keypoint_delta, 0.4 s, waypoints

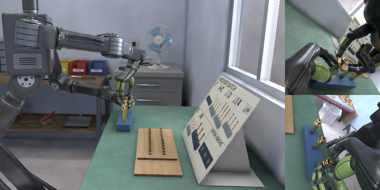R -79 319 1348, -3 100 -1, -63 -3 -78, 30, tips 15 24 124, 24 69 125, 7 69 125, -10 40 66, -22 40 59. L -76 362 1356, 10 14 -98, -99 0 -10, 11, tips 15 -33 124, 23 -59 125, 6 -59 125, -10 -43 56, -22 -42 51. Base. Camera 441, 0 23 97, 100 -2 0

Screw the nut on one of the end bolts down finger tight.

R500500500461500504541502492t500500500i500500500m500500500r500500500l500500500 L500502500510500501489500499t499483494i499510497m499507497r500501500l501500500 B500500500
